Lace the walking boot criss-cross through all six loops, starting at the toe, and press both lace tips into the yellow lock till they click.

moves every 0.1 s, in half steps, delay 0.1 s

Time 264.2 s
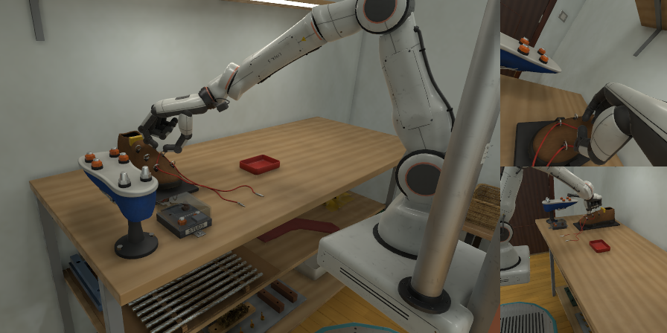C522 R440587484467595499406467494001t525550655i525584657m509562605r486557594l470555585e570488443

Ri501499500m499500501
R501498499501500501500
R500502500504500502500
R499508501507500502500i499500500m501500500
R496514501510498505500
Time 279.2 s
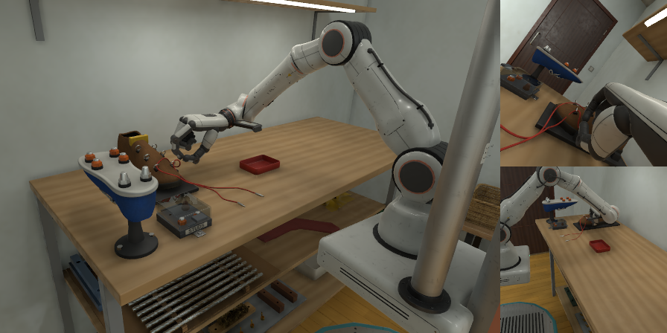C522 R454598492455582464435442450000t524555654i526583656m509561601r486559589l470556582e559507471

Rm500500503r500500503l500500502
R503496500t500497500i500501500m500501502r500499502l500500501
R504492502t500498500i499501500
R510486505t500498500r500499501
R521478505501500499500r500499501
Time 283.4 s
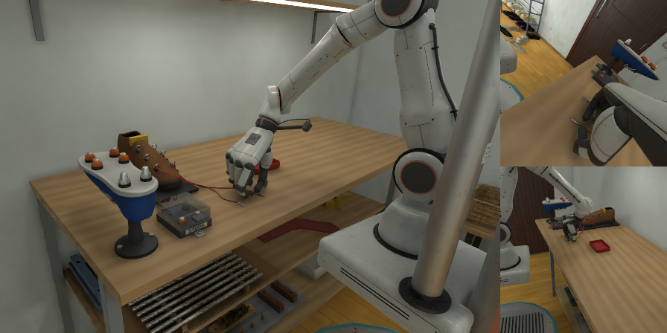C522 R508615474501600501439502421004t524548654i526585655m509562605r486557593l470555585e580485445

Rt500504499i500498500m500499495r500500496l501501496
Rr500500496
R504502502m500500495r500500496l501501496
R507496502i500500501m500500495r500500496l501501497
Rt500499500m500500496r500501496l500501497
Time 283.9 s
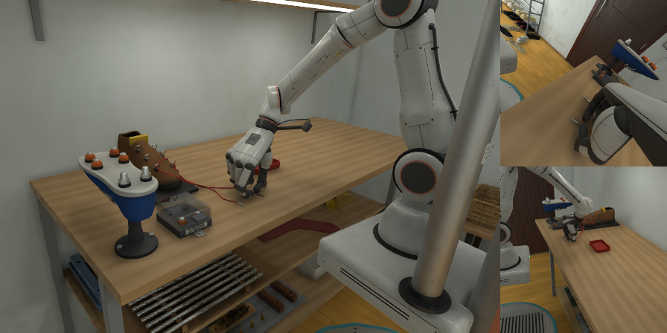C522 R508615474501600501439502421000t524552653i526583655m509562598r486557587l470557579e581485445

R503496500t500496501i499503502m500500503r500500503l500499502
Rm500500505l500499503
Rt500504501i500497501m500501508r500499507l500499506
hold
Ri501495500r500500503
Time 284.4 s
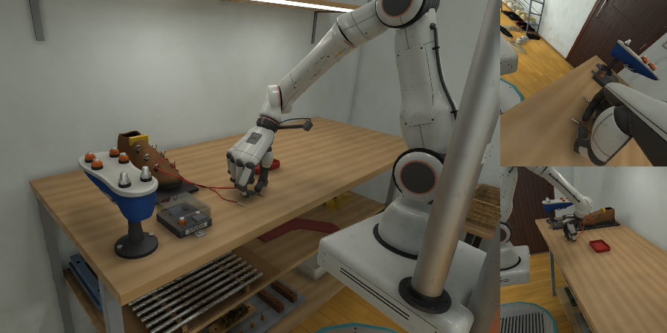C522 R509614474501600501439502421000t524552654i526582656m509562604r486557593l469556584e581485445

Rt500504500i501495500
Ri500495500
Rt500503500i500495500
Rt500503500i500496500
Rt500504500i501496500
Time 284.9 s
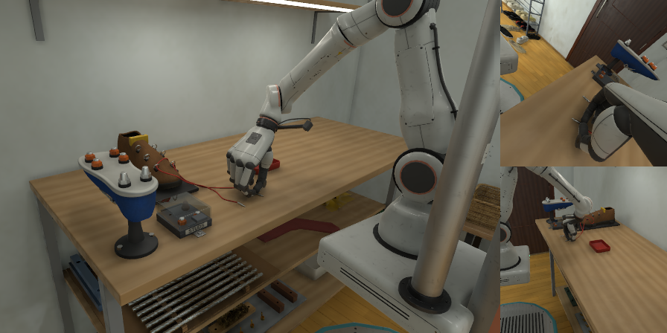C522 R509614474501600501439502421000t524557655i526576657m509562605r486557594l469556584e581485445

Rt500499500i500499500
Rt500502499i500497499m500500499r500500499l501500499
Rt501504498i501496498m500500495r500500496l501501496
Ri501496498
Rm500500495r500500496l501501496
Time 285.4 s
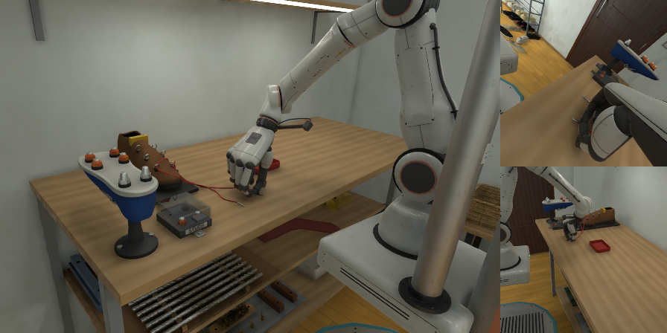C522 R509614474501600501439502421000t525557655i527575657m509562601r486557590l470557581e581485445

R501492499t500503498i500498499m500500496r500500496l500500497
R501476499m500500496r500501497l500500497
R501464499m500500498r500502498
R501462499
R501472501
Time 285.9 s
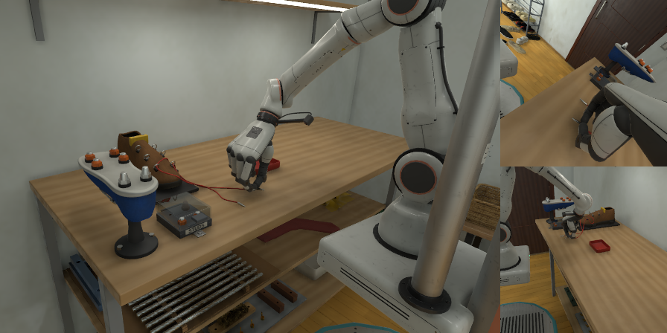C522 R509608474501600502439502421000t524557655i527575656m509562596r486558586l470557577e584484442

R501486501
hold
R501500499
hold
hold
R503504500
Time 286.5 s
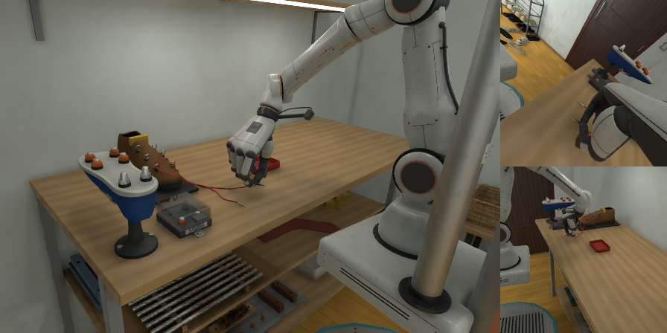C522 R509606474501600502439502421000t524557655i527575656m509562596r486559586l470557577e584483441

R503512500
R501520499
R500526500
R500526500
R503522500
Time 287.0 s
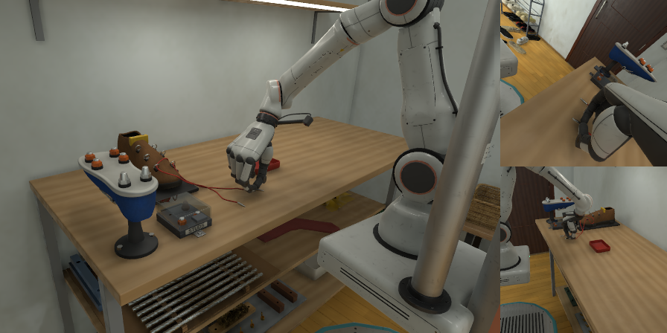C522 R508612474501600501439502421000t524557655i527575656m509562596r486559586l470557577e582485444

R503514500
R503508500m500500501r499500500l500500501
Rt500501499i500500499m500500503r499500502l500500502
Rt500498499i499504500r500500503l501498504
Rt500495500i499507501m499500503r500500503l501498504
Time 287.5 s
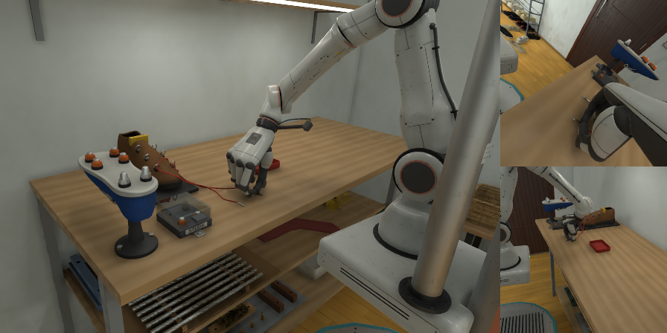C522 R509614474501600501439502421000t524556654i527576656m509562599r486558588l469556580e581485445

Rm499500503r500500503l501499504
Ri499506501m500500503r500500503
Ri499505501m500500503r500500503l500500502
Ri499504502m500500503r500499502
R500500500i499503502m500500503
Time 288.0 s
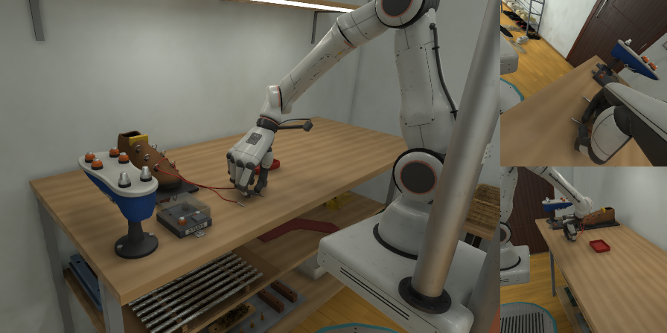C522 R509614474501600501439502421000t524552655i526582656m509562604r486557593l470555584e581485445

Rr500499501
Ri499503502
hold
R500498500
R500496500t500503500i500500502
Rt500505500i500496501
Ri501495500
Rt500504500i501494499
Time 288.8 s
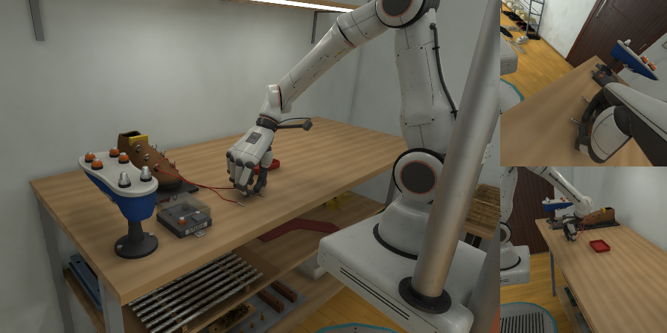C522 R508614474501600501439502421000t524555655i526581657m509562605r486557594l470555584e581485445

Rt500504500i501494499
Rt500500499i500498499r500500499
R503496500t500503498i500496498m500500496r500500496l501501497
R503486500l501501496
R501474499m500500495r500500496l501501496
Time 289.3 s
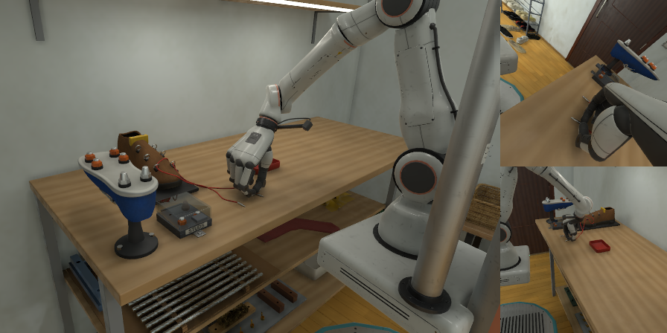C522 R509614474501600501439502421000t524558654i526576656m509562603r486557591l470556582e582485444

R501470499m500500495r500500496l501501496
R501472499r500500496l500501497
R500484500m500500496r500501497l500501497
Rm500500497r499501498
R503498500r499502498
